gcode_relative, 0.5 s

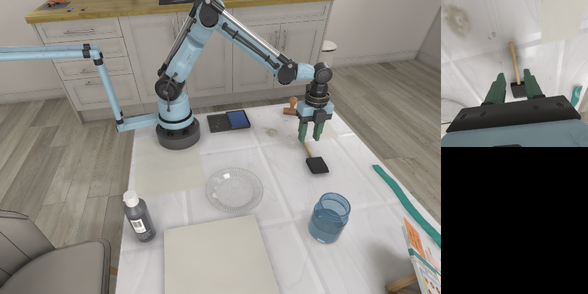R 228 390 58, 9 -2 -100, 20 98 0, 39. Camera 740 -76 590, -71 23 -67, 33 95 -3

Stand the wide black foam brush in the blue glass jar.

G91 G1 X0.5 Y2.8 Z-37.1 A0.0 B0.0 C-0.5 S0.3
